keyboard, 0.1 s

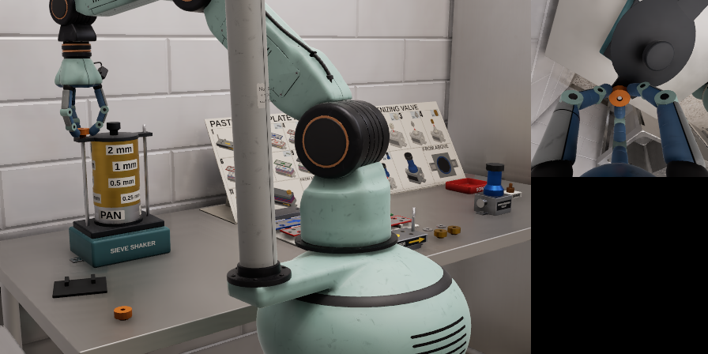R -393 171 1379, 1 100 -1, 65 -1 -76, 26, tips 0 -21 147, 19 10 147, -18 11 147. Base. Camera 460, 0 20 98, 100 0 0

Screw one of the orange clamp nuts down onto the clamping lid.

> e12 x18 thumb 0 9 -6 index -10 -5 -9 middle 10 -5 -10
